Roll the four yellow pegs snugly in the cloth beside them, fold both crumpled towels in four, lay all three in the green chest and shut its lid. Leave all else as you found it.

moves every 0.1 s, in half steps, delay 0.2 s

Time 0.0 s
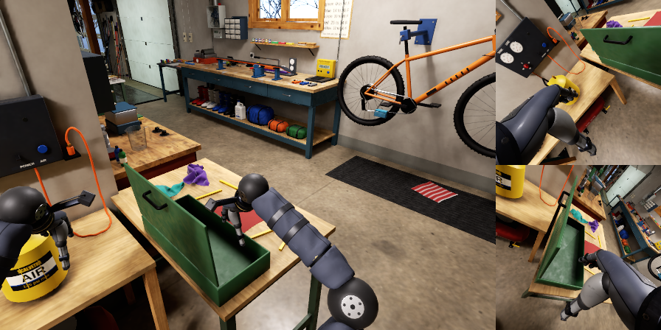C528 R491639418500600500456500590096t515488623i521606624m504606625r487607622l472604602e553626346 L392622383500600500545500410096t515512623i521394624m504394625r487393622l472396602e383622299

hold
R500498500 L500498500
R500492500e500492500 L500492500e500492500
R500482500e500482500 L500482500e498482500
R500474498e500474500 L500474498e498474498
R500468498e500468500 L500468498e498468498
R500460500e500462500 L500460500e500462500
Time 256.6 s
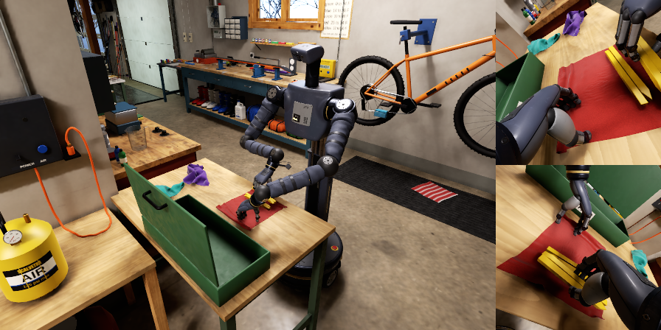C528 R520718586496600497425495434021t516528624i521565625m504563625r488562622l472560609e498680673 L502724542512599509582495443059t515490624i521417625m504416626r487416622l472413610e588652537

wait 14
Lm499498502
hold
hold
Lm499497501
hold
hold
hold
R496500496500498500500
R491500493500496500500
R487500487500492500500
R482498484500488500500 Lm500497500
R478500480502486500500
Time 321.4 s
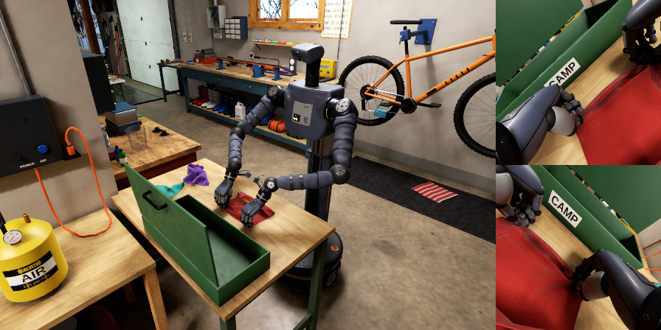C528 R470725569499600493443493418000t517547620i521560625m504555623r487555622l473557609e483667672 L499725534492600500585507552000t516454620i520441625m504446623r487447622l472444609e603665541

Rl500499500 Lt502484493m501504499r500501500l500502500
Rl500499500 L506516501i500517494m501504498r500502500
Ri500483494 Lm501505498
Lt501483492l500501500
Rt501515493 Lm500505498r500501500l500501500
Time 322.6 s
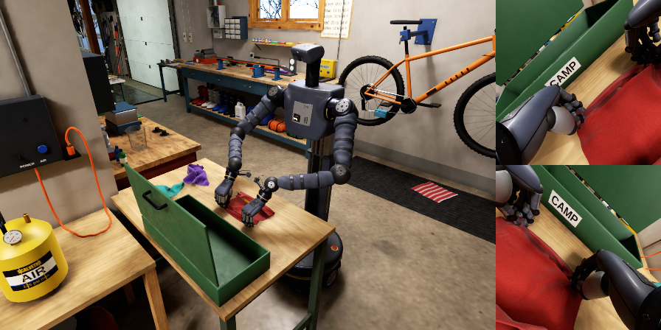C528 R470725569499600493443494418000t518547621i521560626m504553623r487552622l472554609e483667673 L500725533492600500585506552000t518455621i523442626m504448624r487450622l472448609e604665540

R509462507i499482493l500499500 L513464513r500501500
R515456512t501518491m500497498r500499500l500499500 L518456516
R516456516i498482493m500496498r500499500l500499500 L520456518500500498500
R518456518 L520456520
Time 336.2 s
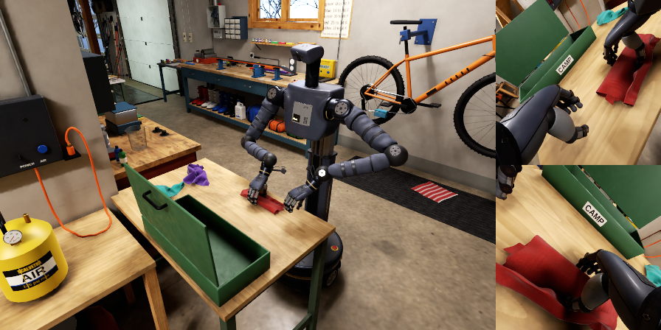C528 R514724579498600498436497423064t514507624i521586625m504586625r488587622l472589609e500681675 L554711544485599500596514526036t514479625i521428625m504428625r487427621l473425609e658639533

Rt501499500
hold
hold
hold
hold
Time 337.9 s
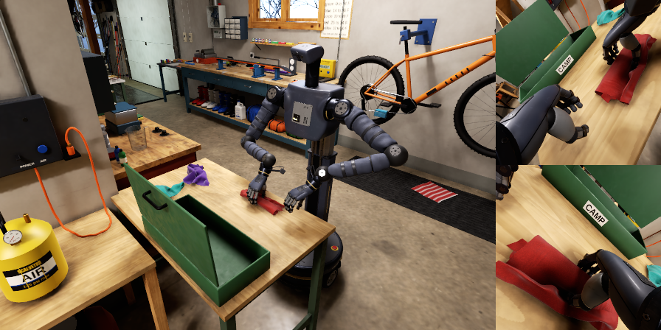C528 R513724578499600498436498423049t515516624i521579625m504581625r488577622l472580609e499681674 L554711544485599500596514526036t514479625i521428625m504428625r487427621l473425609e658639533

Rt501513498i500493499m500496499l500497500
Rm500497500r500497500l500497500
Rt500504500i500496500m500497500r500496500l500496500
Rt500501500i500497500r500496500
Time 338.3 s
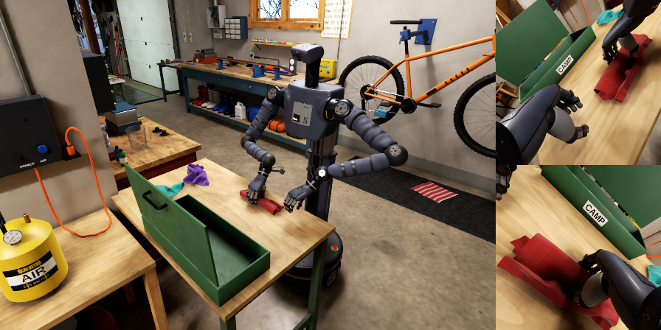C528 R513724578499600498436498423036t516524623i521574625m504577625r488575622l472576609e499681674 L554711544485599500596514526036t514479625i521428625m504428625r487427621l473425609e658639533

Rt499500500i500498500m500499500r500496500l500497500
Rl500497500
Rt499500500
hold
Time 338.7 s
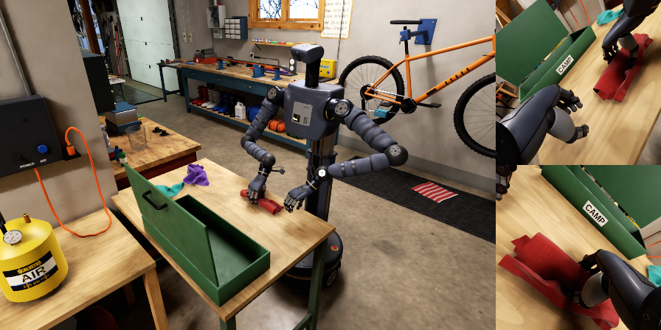C528 R513724578499600498436498423037t516522624i521573625m504575625r488571622l472573609e499681674 L554711544485599500596514526036t514479625i521428625m504428625r487427621l473425609e658639533

Ri500500501
Rt499500500l501500500
Rr500502500l500502500
Rt500503500i500498499r500499500l500499500
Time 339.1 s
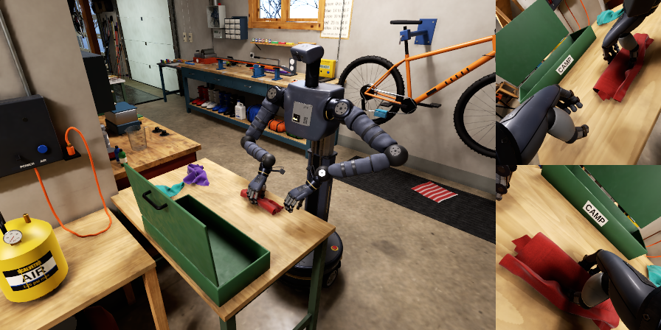C528 R513724578499600498436498423038t515521624i521574626m504575625r488571622l472572609e499681674 L554711544485599500596514526036t514479625i521428625m504428625r487427621l473425609e658639533

Rt501510499i500494499m500498500
Rt501516496i500491498m500496499
Rt501516496m500496499r500498500
Rt501516496i500491498m500496499r500498500l500498500
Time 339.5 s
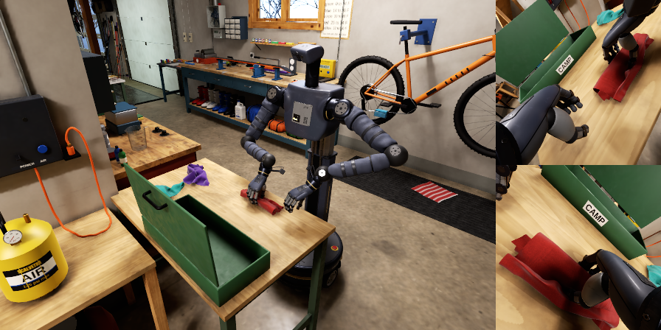C528 R513724578499600498436498423034t516524624i521572625m504574625r488570622l472572609e499681674 L554711544485599500596514526036t514479625i521428625m504428625r487427621l473425609e658639533

R500502500m500497500l500498500
R498500498r500497499l500498500
Rt501513497i499491499
hold
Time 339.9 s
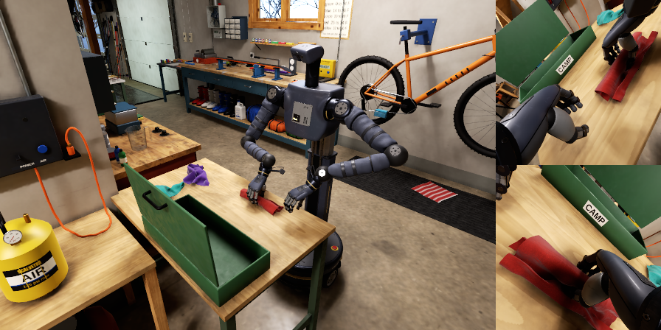C528 R513724578499600498436498423029t515527623i521571625m504571624r487570622l472570609e499681674 L554711544485599500596514526036t514479625i521428625m504428625r487427621l473425609e658639533

Rt501514497i499490499m500498500r500497500l500499500
Ri500490498m500497500r500496500l500498500
Rt501515496i500489497
Rt501516496m500496499r500495499l500498500
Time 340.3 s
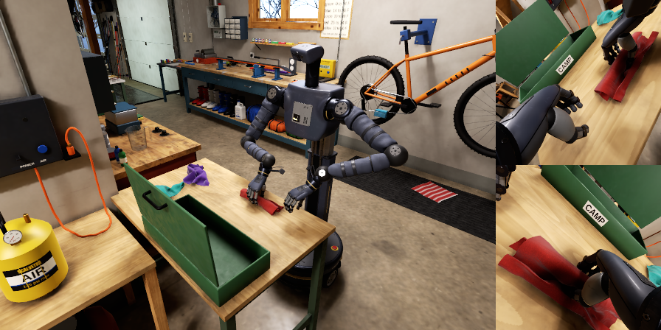C528 R513724578499600498436498423029t515527624i521571626m504571625r487569623l472569609e499681674 L554711544485599500596514526036t514479625i521428625m504428625r487427621l473425609e658639533

hold
hold
R500502500
hold
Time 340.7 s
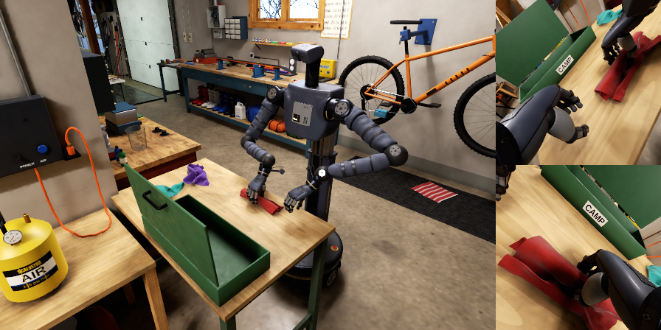C528 R513724578499600498436498423029t516526624i521570625m504570625r487568622l472567609e499681674 L554711544485599500596514526036t514479625i521428625m504428625r487427621l473425609e658639533

R500500500t501519495i500489498
Ri500488498m500496499
R500496500t501520494r501495499
R500492500l500499500
R498488498500500502500
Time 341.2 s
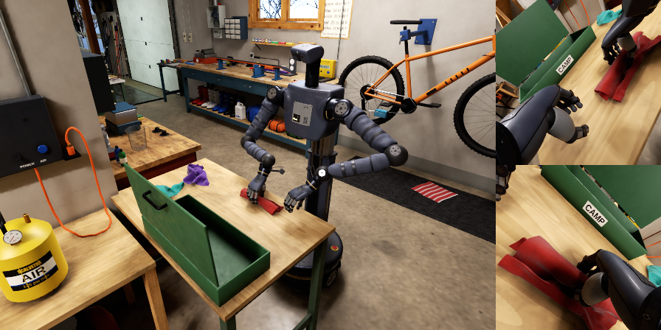C528 R513724578499600499436498423028t516526624i521570625m504570625r487568622l472567609e499681673 L554711544485599500596514526036t514479625i521428625m504428625r487427621l473425609e658639533

R498486498i499487497e491492493
R500484498
R498486500
R498488500
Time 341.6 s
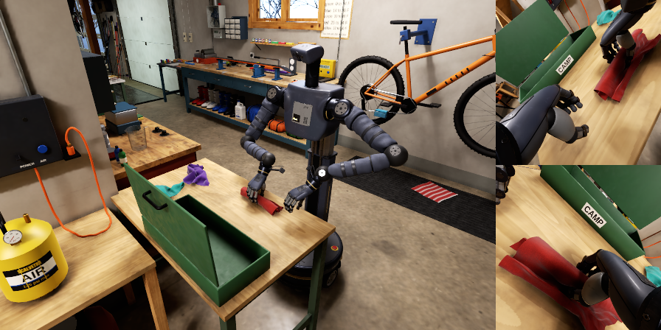C528 R512721577498600499436498423028t516526624i521570626m504569625r487568622l472566609e498680672 L554711544485599500596514526036t514479625i521428625m504428625r487427621l473425609e658639533

R500490500
hold
hold
R500498500
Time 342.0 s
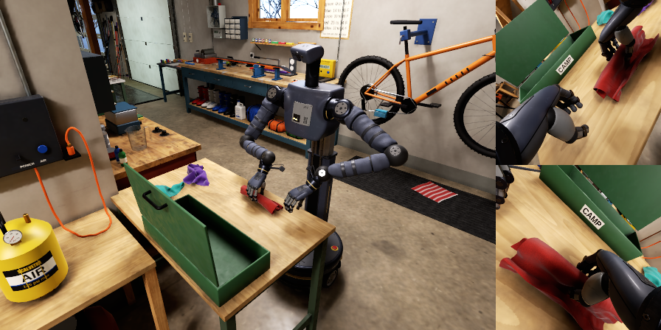C528 R512719577498600499436498423028t516526624i521570626m504569625r487568622l472566609e498679672 L554711544485599500596514526036t514479625i521428625m504428625r487427621l473425609e658639533

hold
hold
R500500500
hold
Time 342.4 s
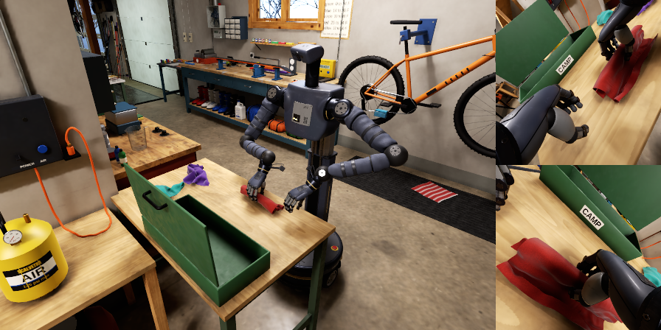C528 R512719577498600499436498423028t516526624i521570626m504569625r487568622l472566609e498679672 L554711544485599500596514526036t514479625i521428625m504428625r487427621l473425609e658639533

R500498500502500500500
R500494500
R498488498502500498500
R496480498504500496500
R494472497506500495500
R493466493506500495500
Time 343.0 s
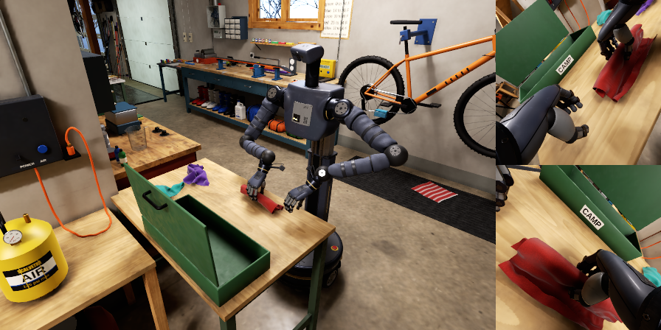C528 R512717577500600500436500423028t516526624i521570626m504569625r487568622l472566609e497679671 L554711544485599500596514526036t514479625i521428625m504428625r487427621l473425609e658639533

R491466491505500493500
R491466491507500493500
R489468489507500493500
R487470487507500493500
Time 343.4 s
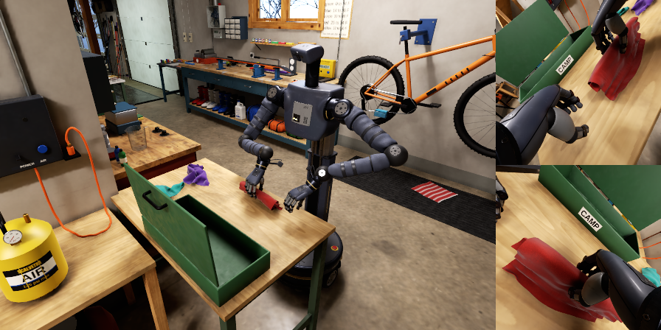C528 R510711576504600505436506423028t516526624i521570626m504569625r487568622l472566609e495676666 L554711544485599500596514526036t514479625i521428625m504428625r487427621l473425609e658639533

R484472486509500493500
R484474484509500493500
R484478486508500495500
R489484491504500498500
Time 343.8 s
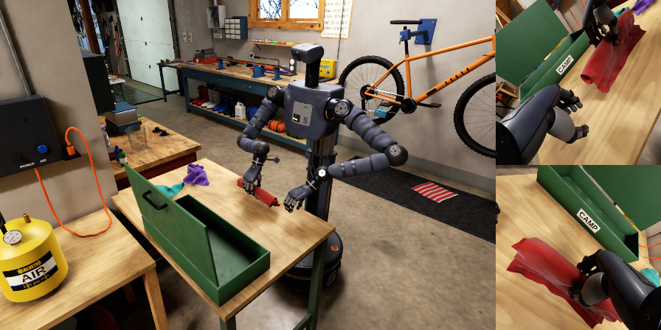C528 R508704573509599511437514424028t516526624i521570626m504569625r487568622l472566609e494673660 L554711544485599500596514526036t514479625i521428625m504428625r487427621l473425609e658639533

R495490494502500498500
hold
hold
hold
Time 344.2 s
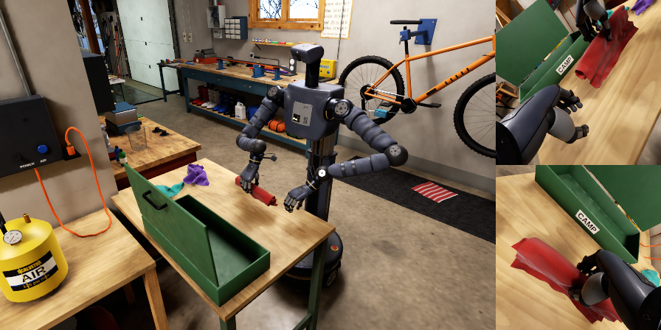C528 R506701571511598514437518424028t516526624i521570626m504569625r487568622l472566609e493671658 L554711544485599500596514526036t514479625i521428625m504428625r487427621l473425609e658639533

hold
hold
hold
hold
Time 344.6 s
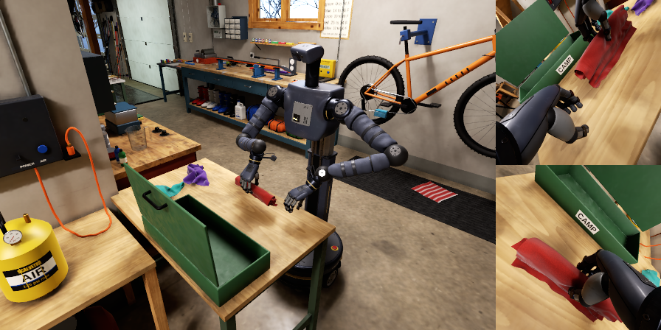C528 R506701571511598514437518424028t516526624i521570626m504569625r487568622l472566609e493672658 L554711544485599500596514526036t514479625i521428625m504428625r487427621l473425609e658639533

hold
hold
hold
hold
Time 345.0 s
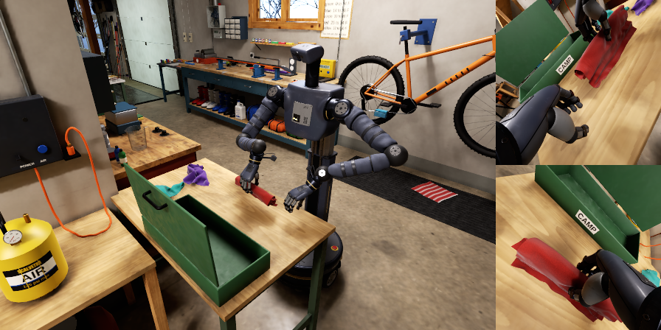C528 R506701571511598514437518424028t516526624i521570626m504569625r487568622l472566609e493672658 L554711544485599500596514526036t514479625i521428625m504428625r487427621l473425609e658639533

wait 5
R492498505
R485496514
R477496525e479494528
R468494536498498500500
R458494543
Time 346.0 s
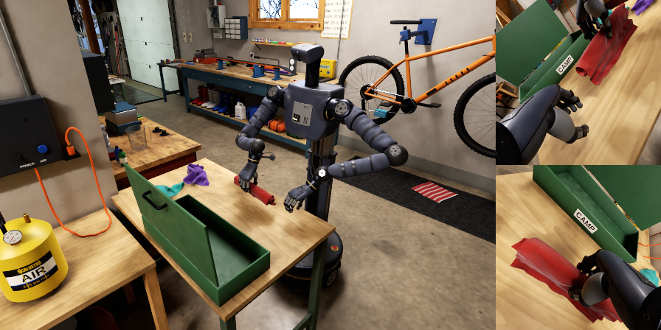C528 R503701574511598514437518424028t516526624i521570626m504569625r487568622l472566609e491671661 L554712544485599500596514526036t514479625i521428625m504428625r487427621l473425609e658639533

R455494547498500502500
R453496547
R455496547
R455496547498500500500
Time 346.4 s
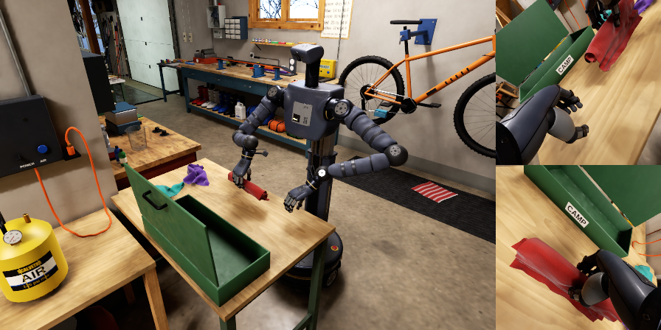C528 R493700584510599512437516424028t516526624i521570626m504569625r487568622l472566609e486670673 L554711544485599500596514526036t514479625i521428625m504428625r487427621l473425609e658639533

R455498549498500502500
R455498549
R455498549
R455500549498500500500
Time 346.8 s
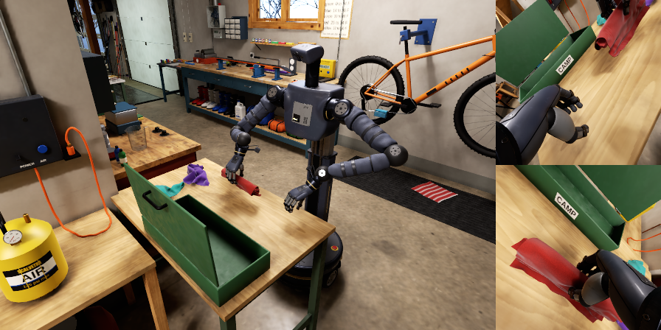C528 R482699595509599511437514424028t516526624i521570626m504569625r487568622l472566609e482667685 L554711544485599500596514526036t514479625i521428625m504428625r487427621l473425609e658639533

R455500549t501521494e487474562
R457502549498500502500
R457502549m500496499
R457502549498500502500
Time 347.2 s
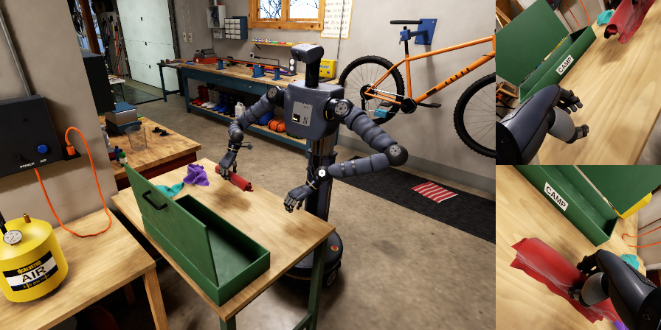C528 R472700606508599510437513423028t516526624i521570626m504569625r487567622l472566609e480662698 L554711544485599500596514526036t514479625i521428625m504428625r487427621l473425609e658639533

R457504549l500499500
R459504547498500502500
R464504542
R475502531
